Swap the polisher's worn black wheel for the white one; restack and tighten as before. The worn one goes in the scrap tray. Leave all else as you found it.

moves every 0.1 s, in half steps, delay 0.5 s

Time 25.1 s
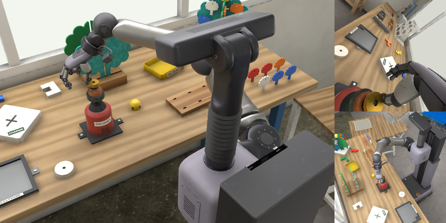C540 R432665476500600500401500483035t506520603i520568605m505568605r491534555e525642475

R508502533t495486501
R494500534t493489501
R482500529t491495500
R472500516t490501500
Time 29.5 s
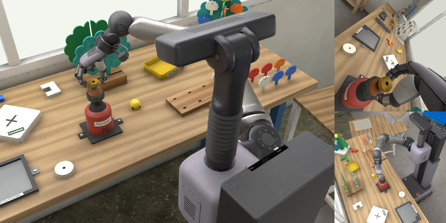C540 R442664478500600500401500484036t513514604i520563605m505563605r491534555e536641479

R501492498t501510498i499494499m500496499r500500497
R502476497i499494499
R511462493500506500500r500500498
R537462483500520500500r500500498
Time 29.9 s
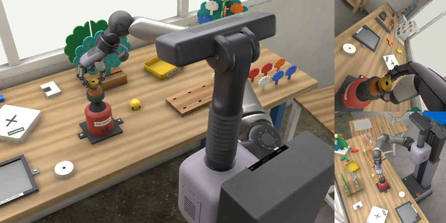C540 R442664478500600500401500484025t512519605i521558605m505556606r491534555e536641479

R562470472500532500500i499493499r500500498e571472503
R582482466500542500500t501511498r500500498e589472503
R586492463500546500500t502512497i499491498m500496498r500501498e593474498
R580508465500546500500t502513497r500501498e585476491
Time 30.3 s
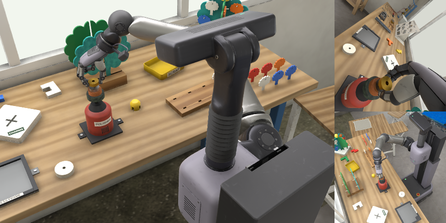C540 R442663478500600500401500484023t512520604i520558605m505555605r491534552e535641479

R568520469500546500500i499490497m500497499r500501498e572480490
R556532473500546500500t502514497i498488497m500497500e557484488
R546542479500548500500r500501499e542486488
R539554482498548499500
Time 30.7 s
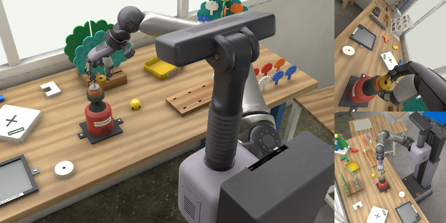C540 R451658474500600500400500499022t512521604i520558606m505554605r491534550e545636478

R533562485498548499500
R523568489500548500500
R518574490501548498500
R512580491501546498500e477492495
